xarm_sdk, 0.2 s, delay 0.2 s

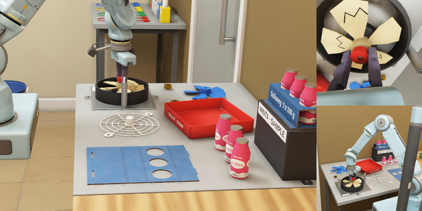R 441 267 70, -1 0 -100, -34 94 0, 30. Base. Camera 319 -1387 572, 14 93 -34, 99 -14 4
arm.set_servo_cartesian([441.2, 266.7, 70.4, -179.9, -0.4, -159.9])
arm.set_gripper_position(359)
base.move(0.0, 0.0, 0.0)

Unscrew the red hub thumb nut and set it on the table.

arm.set_servo_cartesian([439.7, 263.5, 71.4, -180.3, 0.1, -140.9])
arm.set_gripper_position(159)
